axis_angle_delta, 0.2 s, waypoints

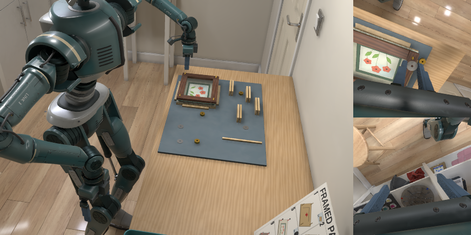R 222 -352 16, 0 -1 -100, 1 100 -1, 110. L 246 489 98, 0 -1 -100, -33 95 -1, 24. Base. Camera 702 -1020 1003, -25 75 -61, 94 34 4

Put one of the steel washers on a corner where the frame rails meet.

right position: 0.0 0.0 0.0; rotation: 0.74 0.01 0.68 0.6
left position: 0.1 0.0 -0.4; rotation: 0.73 0.65 -0.21 0.5; gripper: 0.0
base: 0.0 0.0 0.0
